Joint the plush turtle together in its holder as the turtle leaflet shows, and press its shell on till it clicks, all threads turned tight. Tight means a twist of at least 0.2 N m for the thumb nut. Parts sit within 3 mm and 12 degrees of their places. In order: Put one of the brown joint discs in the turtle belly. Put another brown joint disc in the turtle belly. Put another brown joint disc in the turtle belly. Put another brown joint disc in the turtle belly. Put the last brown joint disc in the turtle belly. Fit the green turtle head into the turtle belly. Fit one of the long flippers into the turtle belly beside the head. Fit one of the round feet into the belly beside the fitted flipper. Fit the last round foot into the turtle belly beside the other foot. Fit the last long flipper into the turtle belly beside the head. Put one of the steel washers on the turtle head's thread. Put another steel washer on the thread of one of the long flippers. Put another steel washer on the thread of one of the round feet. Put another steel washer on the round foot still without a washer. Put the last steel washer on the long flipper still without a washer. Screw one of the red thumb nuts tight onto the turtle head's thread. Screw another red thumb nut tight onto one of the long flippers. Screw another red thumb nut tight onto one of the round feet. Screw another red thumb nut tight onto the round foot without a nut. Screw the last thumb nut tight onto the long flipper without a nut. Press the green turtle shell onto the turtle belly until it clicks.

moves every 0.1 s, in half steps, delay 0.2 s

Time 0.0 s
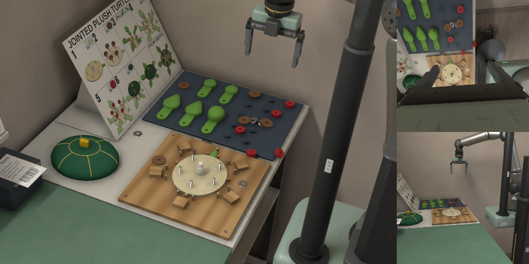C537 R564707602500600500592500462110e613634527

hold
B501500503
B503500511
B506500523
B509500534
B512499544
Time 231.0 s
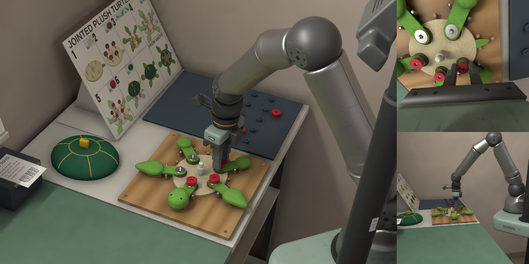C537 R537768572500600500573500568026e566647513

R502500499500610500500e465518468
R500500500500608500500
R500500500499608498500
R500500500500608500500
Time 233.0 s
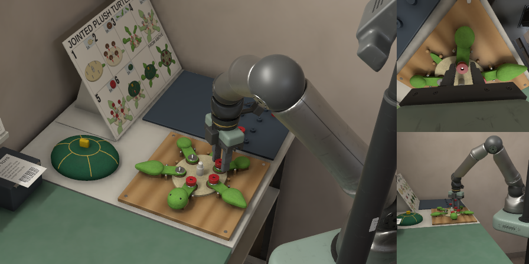C537 R538768572500600500574500432033e554655502

R501498502498392501500e532478531
R500498500498392501500
R499500498500390500500
R500500500500390500500
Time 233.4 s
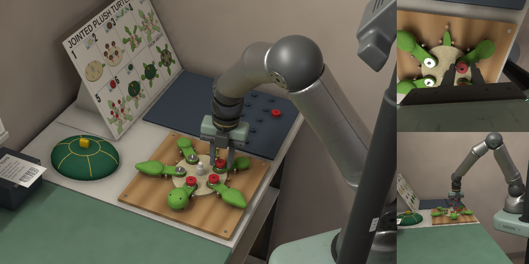C537 R538768572500600500600500498033e562649509

R500500500500392500500e524488526
R500500500500392500500
R500500500500392500500
R501500502500392500500
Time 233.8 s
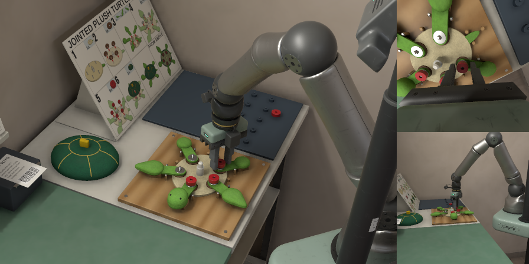C537 R538768571500600500560500580033e568646515

R500500500500390500500
R499500498500390500500e519494519
R500500500500392500500
R500500500500392500500
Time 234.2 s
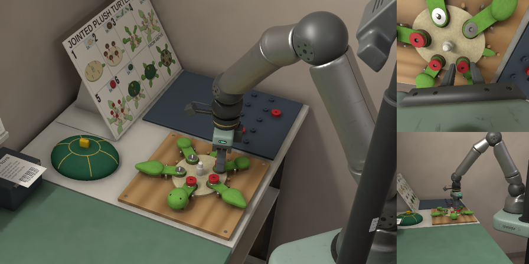C537 R538768572500600500480500598033e573644520

R501498502500392500500
R500500500500390500500
R499500498500390500500e515498518
R500500500500392500500
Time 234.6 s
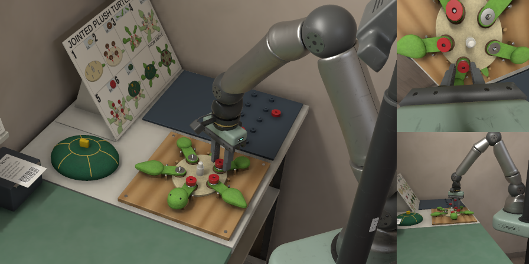C537 R538768572500600500420500560033e578643525

R499500498500392500500
R500500500498392501500
R500500500498400501500
R500500500500438500500
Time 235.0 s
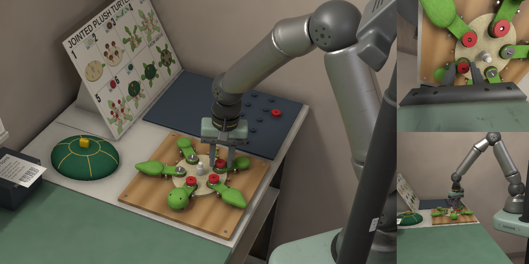C537 R538768572500600500404500471033e582643530

R500500500500478500500
hold
R500500500500502500467
hold
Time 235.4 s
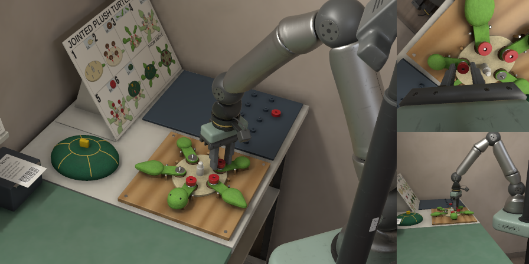C537 R538768572500600500417500445033e584643532

hold
hold
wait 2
R500500500500546500500
R500500500500592500500
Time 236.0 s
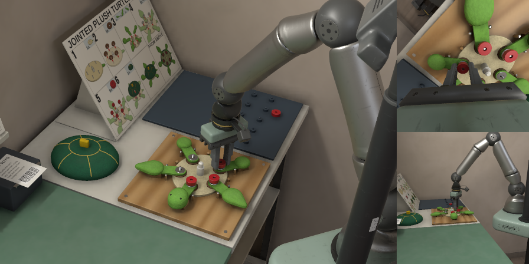C537 R538768572500600500416500446025e584643531

R500500500500608500500
R501500502500610500500e479502476
R501500502502608499500
R500500500502608499500
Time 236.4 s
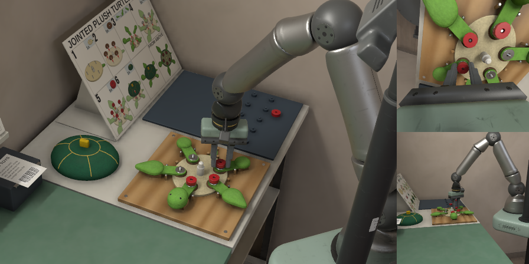C537 R538768572500600499402500519025e580643528

R500500500500610500500
R500500500500610500500
R500500500500608500500
R502500499500608500500e476504474
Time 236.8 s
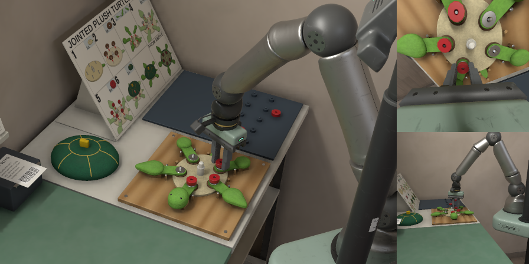C537 R537768572500600500458500591025e576644523

R502500499500610500500
R502500499500610500500
R502500499500608500500
R501500497499608498500
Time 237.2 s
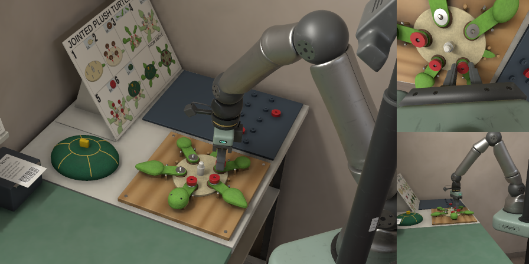C537 R537768572499600500529500596025e571645518

R501500497499610498500e470512470
R502500499500610500500
R502500499500608500500
R502500499499608498500e467518467
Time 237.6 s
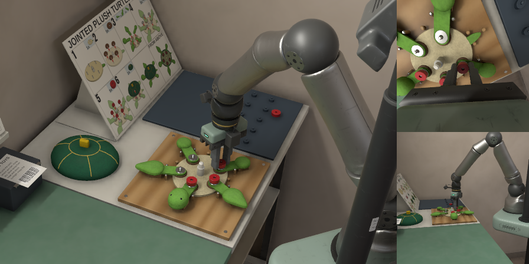C537 R537768572499600500594501533025e566647513

R500500500499610498500
R500500500500610500500
R500500500500608500500e465524468
R500500500500608500500
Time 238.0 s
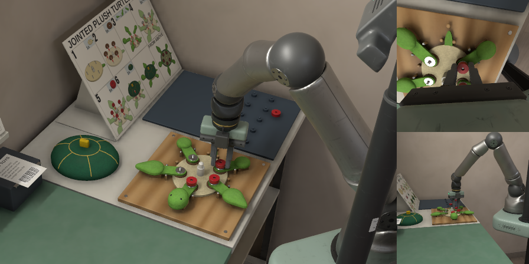C537 R538768572500600500592500461025e559651506

R500500500500608500500
R500500500500610500500
R500500500500610500500e462538465
R500500500500602500510
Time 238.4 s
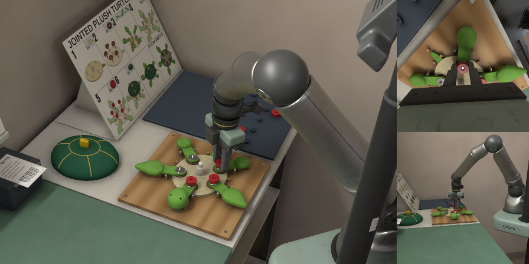C537 R538768572500600500533500406025e552657499

R500500500499562498508
R500500500499520498500
hold
R500500500502492499500
